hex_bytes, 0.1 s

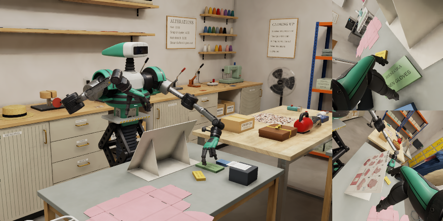R -147 354 1639, 7 100 5, 82 -8 57, 96, tips 15 -12 123, 21 106 124, 4 106 125, -13 107 122, -28 104 102. L 267 679 1796, 16 98 -13, 70 -2 71, 96, tips 15 10 124, 23 -102 125, 6 -104 126, -10 -40 61, -22 -40 54. Base. Camera 726, 0 21 98, 100 -1 0

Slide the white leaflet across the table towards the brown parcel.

8008008008008008000008008008008008008008008008008008008008008008007FC7FF7EA8008008000008008008008008008008008008008008008007FE80881B800800800
